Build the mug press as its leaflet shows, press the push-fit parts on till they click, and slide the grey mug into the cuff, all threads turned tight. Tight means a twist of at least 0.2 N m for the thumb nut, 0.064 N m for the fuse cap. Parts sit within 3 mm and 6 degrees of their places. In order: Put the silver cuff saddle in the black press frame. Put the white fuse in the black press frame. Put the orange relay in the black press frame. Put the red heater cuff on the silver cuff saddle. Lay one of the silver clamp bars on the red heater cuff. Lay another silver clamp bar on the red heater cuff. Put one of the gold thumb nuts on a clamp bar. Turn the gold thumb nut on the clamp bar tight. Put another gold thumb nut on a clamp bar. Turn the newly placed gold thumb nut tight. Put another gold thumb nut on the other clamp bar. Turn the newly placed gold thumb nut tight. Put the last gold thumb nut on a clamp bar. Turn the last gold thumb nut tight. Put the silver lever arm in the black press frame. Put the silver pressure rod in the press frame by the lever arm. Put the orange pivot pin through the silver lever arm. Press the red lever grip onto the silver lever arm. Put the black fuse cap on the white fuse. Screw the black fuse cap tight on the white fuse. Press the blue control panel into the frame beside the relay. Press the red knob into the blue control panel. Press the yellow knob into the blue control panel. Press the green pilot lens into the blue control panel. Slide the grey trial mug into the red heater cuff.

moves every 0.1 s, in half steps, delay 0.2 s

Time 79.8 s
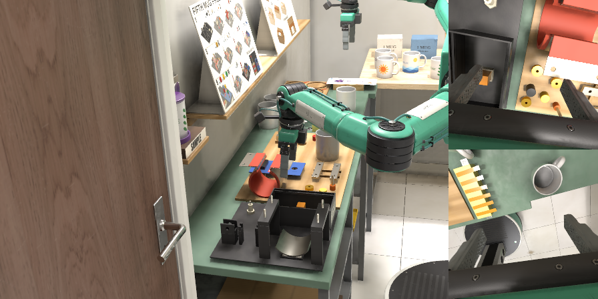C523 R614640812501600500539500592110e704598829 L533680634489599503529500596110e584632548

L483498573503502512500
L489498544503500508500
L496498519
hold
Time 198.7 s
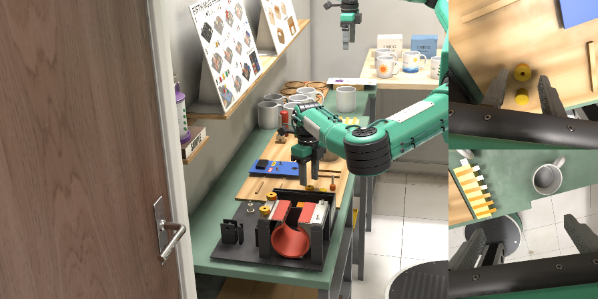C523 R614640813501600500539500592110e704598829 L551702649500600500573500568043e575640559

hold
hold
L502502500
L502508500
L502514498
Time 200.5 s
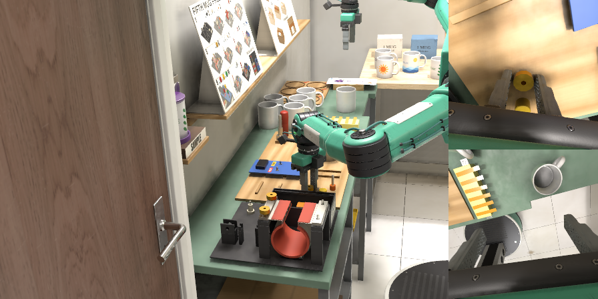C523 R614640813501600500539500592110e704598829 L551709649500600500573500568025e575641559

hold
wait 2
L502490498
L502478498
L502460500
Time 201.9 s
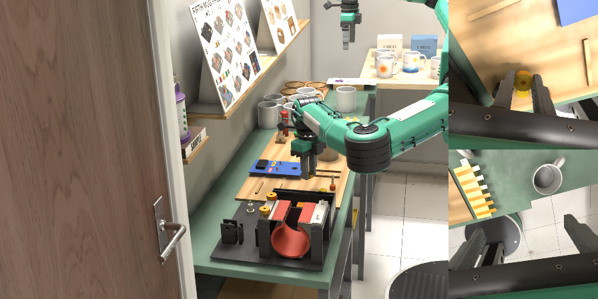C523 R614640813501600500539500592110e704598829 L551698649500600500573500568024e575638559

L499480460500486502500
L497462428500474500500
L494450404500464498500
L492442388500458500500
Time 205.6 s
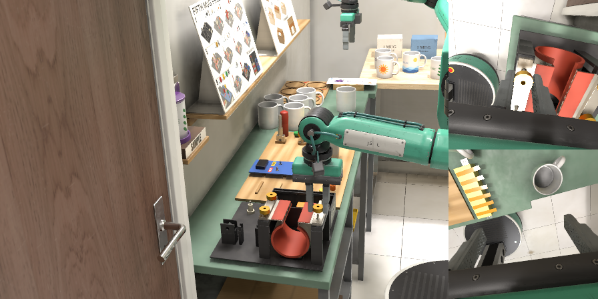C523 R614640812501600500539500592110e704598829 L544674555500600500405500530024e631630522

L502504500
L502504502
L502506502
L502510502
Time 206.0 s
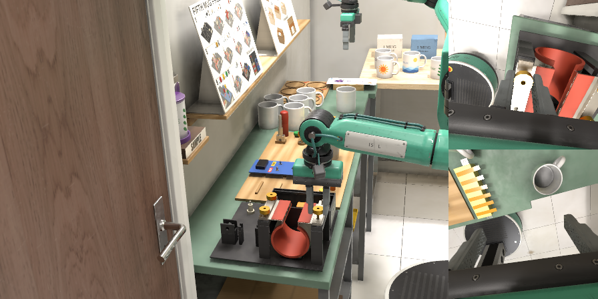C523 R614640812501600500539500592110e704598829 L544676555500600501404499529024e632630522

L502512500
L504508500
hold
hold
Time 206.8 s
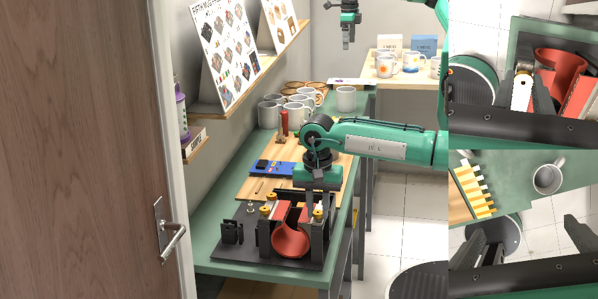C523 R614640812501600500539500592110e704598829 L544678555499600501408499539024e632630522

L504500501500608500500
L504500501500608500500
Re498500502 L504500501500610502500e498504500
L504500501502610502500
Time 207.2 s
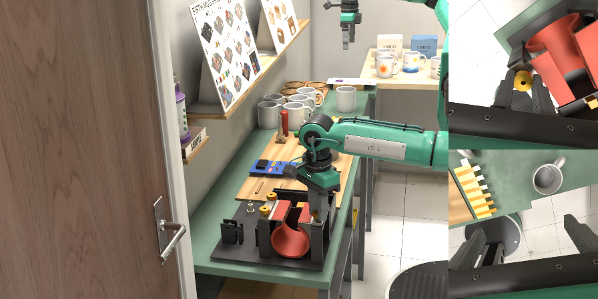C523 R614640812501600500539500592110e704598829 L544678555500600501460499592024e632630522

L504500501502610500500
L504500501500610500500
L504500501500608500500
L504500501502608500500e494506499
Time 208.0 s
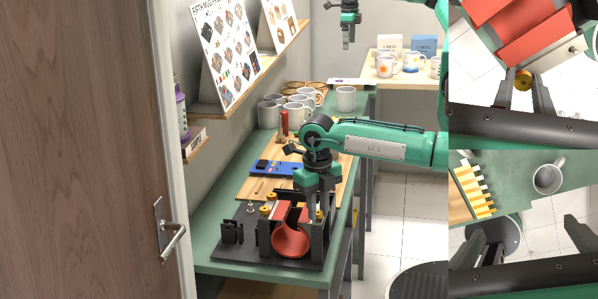C523 R614640812501600500539500592110e704598829 L544678555500600501591500542024e632630522

L504500501502610500500e498502498
L504500501502608500500
L504500501502608500500
L504500501502610502500
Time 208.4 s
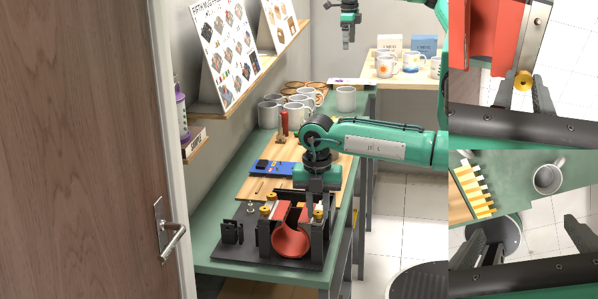C523 R614640812501600500539500592110e704598829 L544678555500600501594500466024e631630522

L504500501502608500500e498504498
L504500501502608500500
L504498501502608500500
L504500501502602500510
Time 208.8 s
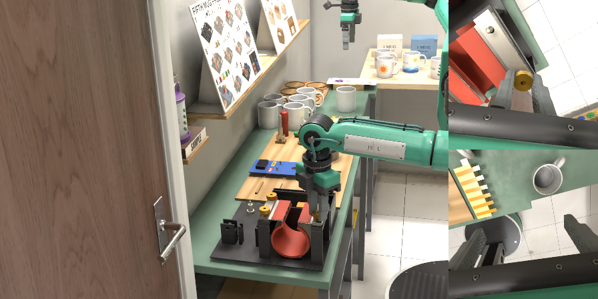C523 R614640812501600500539500592110e704598829 L544678555500600501543501410024e631630522

L504500501502566500500
hold
hold
L502496500500492500500
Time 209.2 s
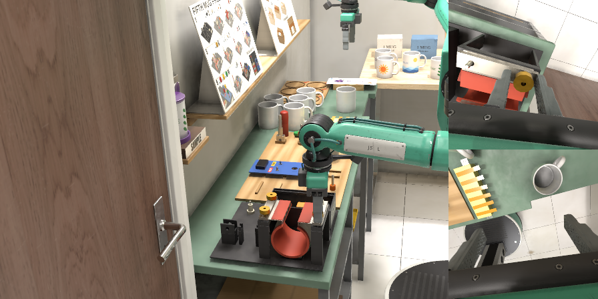C523 R614640812501600500539500592110e704598829 L544679555500600501479501402034e632630522

L502496500500454500500e496506499
L502498500500412500500
L502498500500390500500
L502498500500384500500
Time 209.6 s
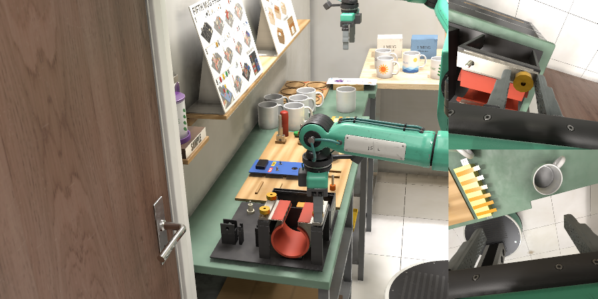C523 R614640812501600500539500592110e704598829 L545678555500600501490501401034e632630522

L502498502500384500500e496502499
L502498502500382500500
L502498502498384498500
L502498500500384498500e494502499
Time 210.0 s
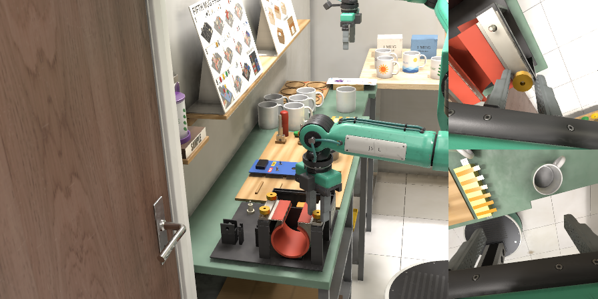C523 R614640812501600500539500592110e704598829 L544678555500600502565501424034e632630522

L502498500500384500500
L502498500500384500500
L502498500500384498500
L502498502500384498500e492504499
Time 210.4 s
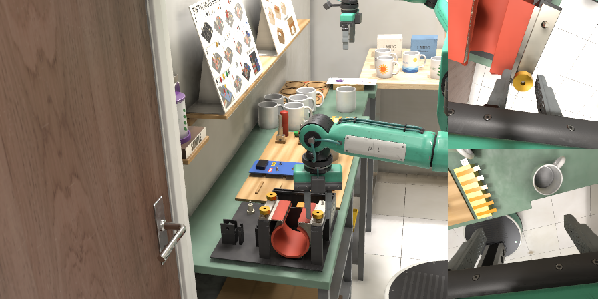C523 R614640812501600500539500592110e704598829 L544678555500600502600500498034e632630522

L502498502498384500500
L502498500498384500500
L502498500500384500500
L502498500500382500500
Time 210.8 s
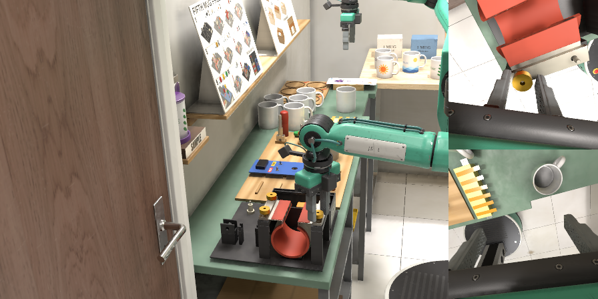C523 R614640812501600500539500592110e704598829 L544679555500600501569499573034e632630522

L502496500500382500500e496504499
L502498500500384500500
L502498500500384500500
L502498502500384498500
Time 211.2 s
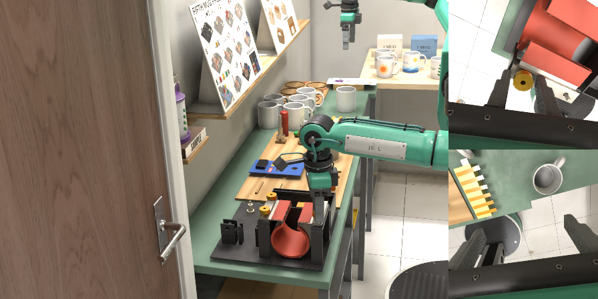C523 R614640812501600500539500592110e704598829 L544678555499600501492499600034e632630522

L502498502500382500500e498502498
L502498502500382500500
L502498500500382500500
L502498500500384500500
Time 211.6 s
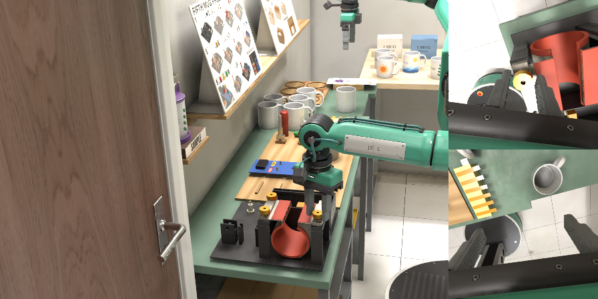C523 R614640812501600500539500592110e704598829 L544678555500600501421499561034e632630522

L502498500500384500500e498504498
L504498500500392500500
L502498500500430500500
hold
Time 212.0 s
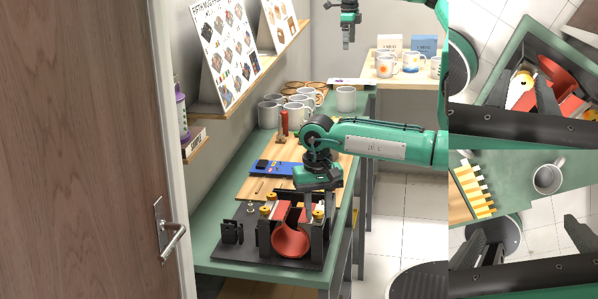C523 R614640812501600500539500592110e704598829 L544679555500600501402500481034e632630522

L502496502500496500500
L502496502500500500466
hold
hold
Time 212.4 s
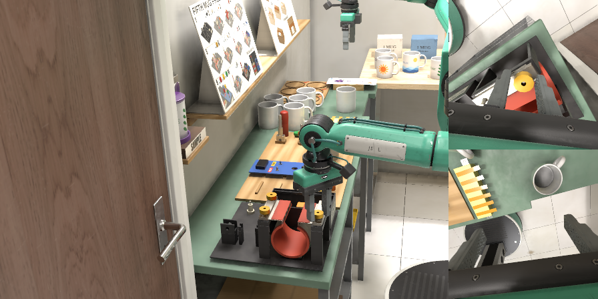C523 R614640812501600500539500592110e704598829 L544678555500600501412500452034e632630522

hold
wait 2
L504498501500548500500
L504498501500594500500
L504498501500616500500e496504499
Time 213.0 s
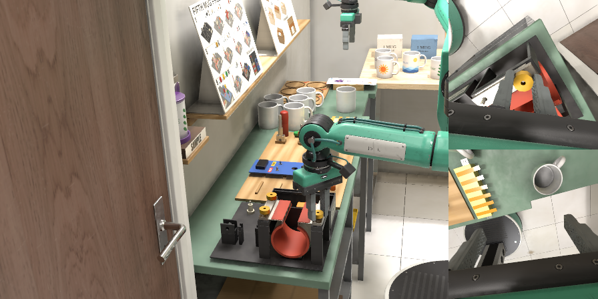C523 R614640812501600500539500592110e704598829 L544678555500600501412500452025e632630522

L504498501500618502500
L504498501502618502500
L504498501502618500500
L504498501500618500500
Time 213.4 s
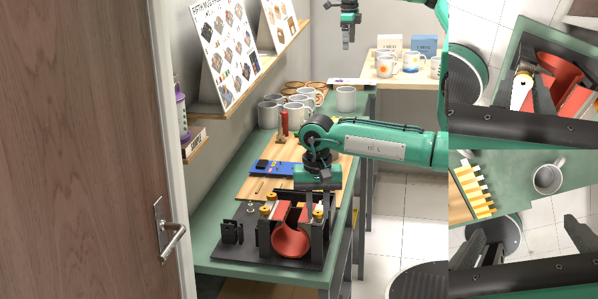C523 R614640812501600500539500592110e704598829 L544678555499600501403499523025e632630522

L504498501500618500500e496504499
L504498501500618500500
L504498501502618500500
L504498501502618500500
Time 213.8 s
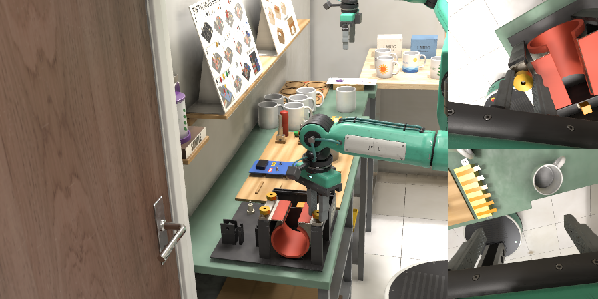C523 R614640812501600500539500592110e704598829 L544678555499600501452499588025e632630522

L504498501502618500500e496504499
L504498501502618500500
L504498501502618500500
L504498501500618500500
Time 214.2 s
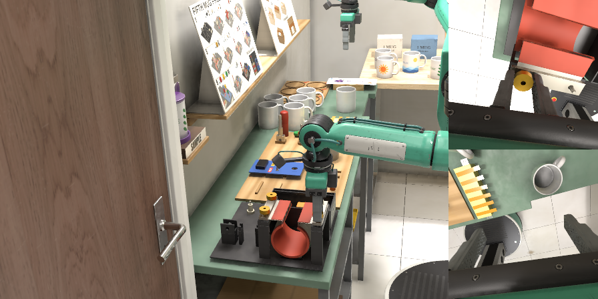C523 R614640812501600500539500592110e704598829 L544679555500600501533499595025e632630522

L504498501500618500500e494504499
L504498501502618500500
L504496501502618500500
L504496501500618502500
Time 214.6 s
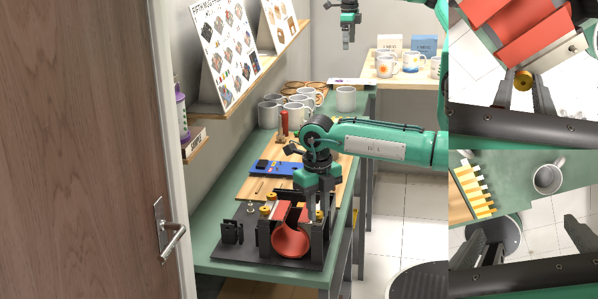C523 R614640812501600500539500592110e704598829 L544679555500600501592500539025e632630522

L504496501500618502500
L504496501500616502500e496504499
L504496501502616500500
L504496501502618500500
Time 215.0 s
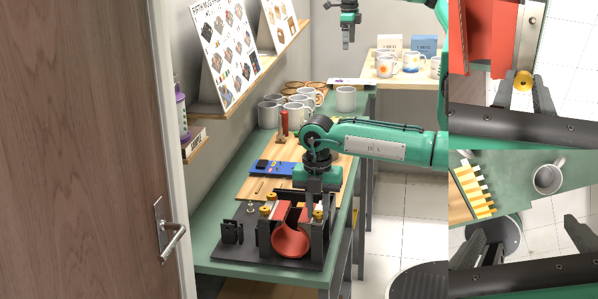C523 R614640812501600500539500592110e704598829 L544679555500600501590501457025e632630522

L504496501502618502500
L504496501502618502500e498502498
L504496501502610502510
L504496501500570500509
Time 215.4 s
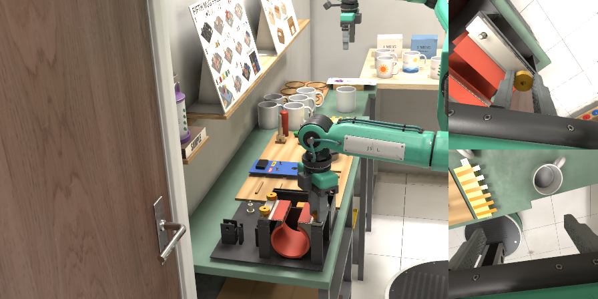C523 R614640812501600500539500592110e704598829 L544679555500600501529501404025e632630522

L504496501500528500500
hold
L500498500500492500500
L502498500500452500500
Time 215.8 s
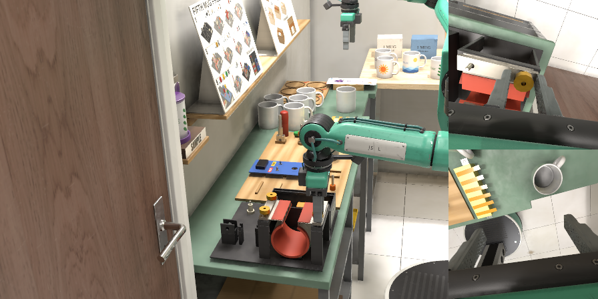C523 R614640812501600500539500592110e704598829 L545678555500600501477501403034e632630522

L502498500500410500500e496504499
L502498500500388500500
L502498500500384500500
L502498500500382500500
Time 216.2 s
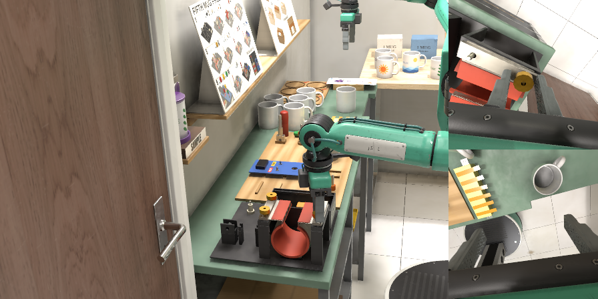C523 R614640812501600500539500592110e704598829 L544678555500600501509501400034e632630522

L502498500500384500500e496502499
L502498502500384500500
L502498502500384498500
L502498500500384498500
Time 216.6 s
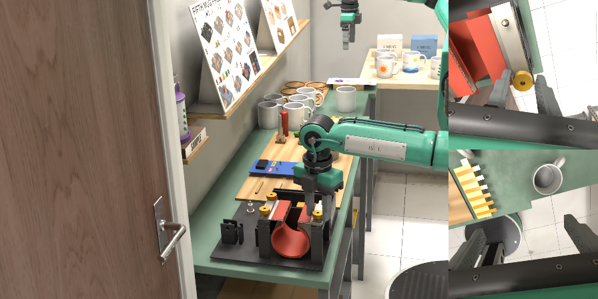C523 R614640812501600500539500592110e704598829 L544678555500600501580501440034e632630522

L502498500500384500500e496504499
L502498500500382500500
L502498502500382500500
L502498500500384498500
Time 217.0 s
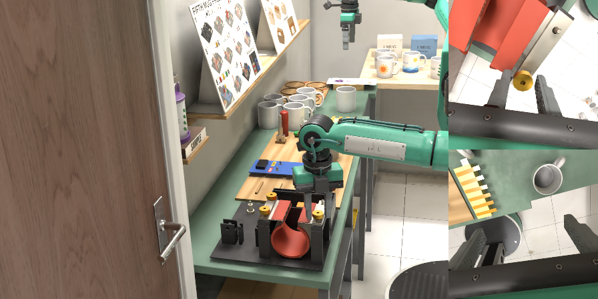C523 R614640812501600500539500592110e704598829 L544679555500600501598500518034e632630522

L502498502500384498500e496502499
L502496500500382500500
L502496500500384500500
L504498500500384498500
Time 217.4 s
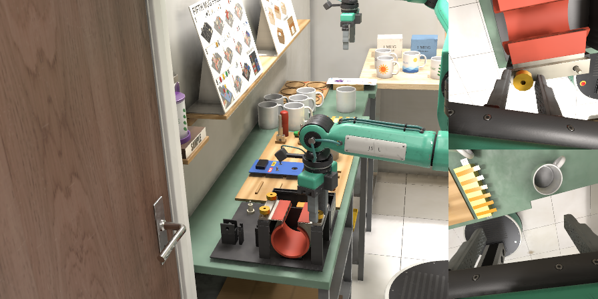C523 R614640812501600500539500592110e704598829 L544679555500600502552499585034e632630522

L502498502500384498500e494504499
L502498502500384500500
L502498500498384500500
L502498500500382498500
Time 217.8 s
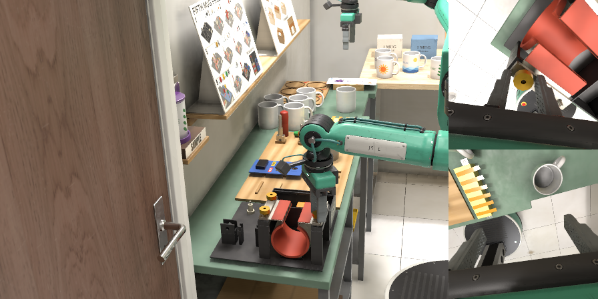C523 R614640812501600500539500592110e704598829 L544678555500600501471499596034e632630522

L502498500500384500500e494504499
L502498500500384500500
L502498500500384500500
L502498500500384500500
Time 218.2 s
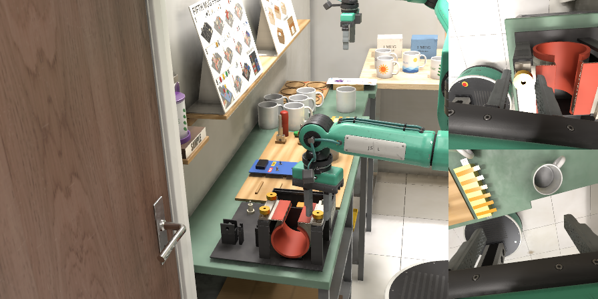C523 R614640812501600500539500592110e704598829 L544678555500600501410499543034e632630522

L502498502498390500500
L502496502500430500500
L502498502500472500500
hold
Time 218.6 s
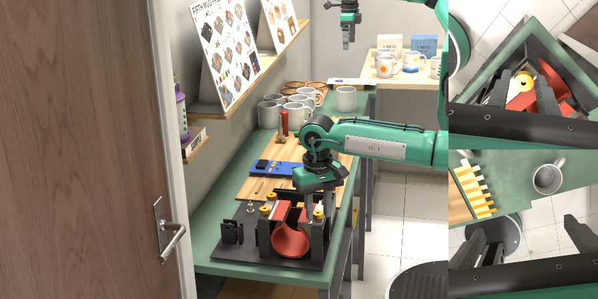C523 R614640812501600500539500592110e704598829 L544678555500600501407500463034e632629522

L502498500500500500466
hold
hold
hold
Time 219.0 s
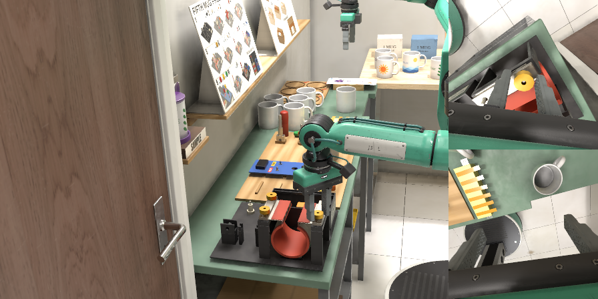C523 R614640812501600500539500592110e704598829 L544678555500600501412500452034e632629522

hold
hold
L504498501500546500504e498506498
L504498501500594500500
L504498501500616502500
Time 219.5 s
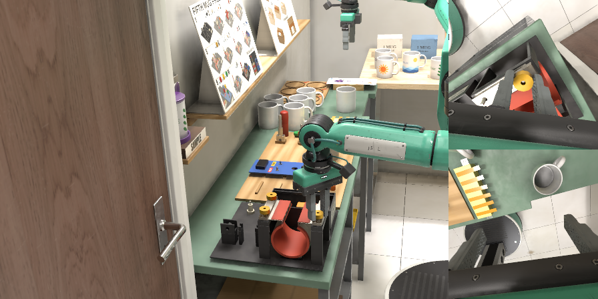C523 R614640812501600500539500592110e704598829 L544678555500600501411500454026e632629522

L504498501500616502500
L504498501500616500500e498504498
L504498501500618500500
L504498501502618500500
